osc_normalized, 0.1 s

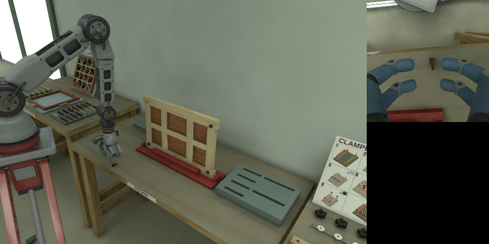R 210 -368 72, 0 1 -100, 94 34 0, 36, tips 19 -26 131, 18 26 131, -18 26 130, -18 -26 130. Base. Camera -993 -146 872, 79 -42 -45, -46 -89 1

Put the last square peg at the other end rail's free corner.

[0.008, 0.020, -0.064, -0.008, -0.005, 0.024, 0.42, 0.000, 0.000, 0.000, 0.000, 0.000, 0.000, 0.000, 0.000, 0.000, 0.000, 0.000, 0.000, 0.000, 0.000, 0.000]
